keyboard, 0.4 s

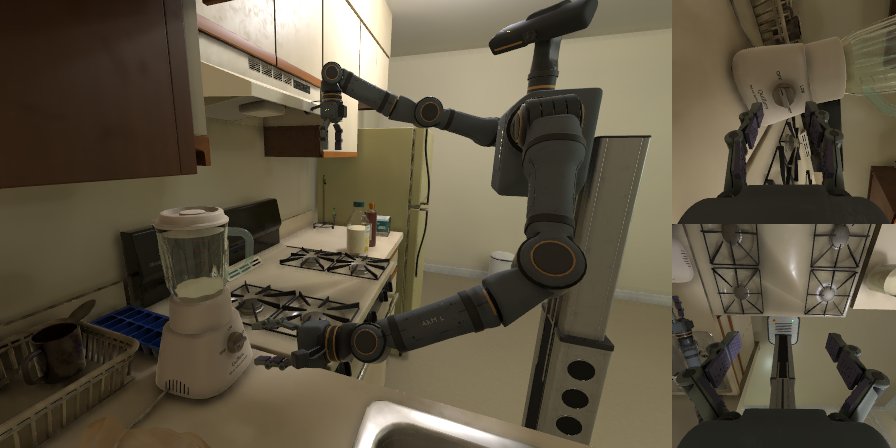R -14 -11 1036, 0 100 0, 37 0 93, 106. L -147 381 552, -94 20 29, -11 -95 30, 57. Camera 479, 0 23 97, 100 -1 0

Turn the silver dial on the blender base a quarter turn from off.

L> a25 f6 w8 j1 x4
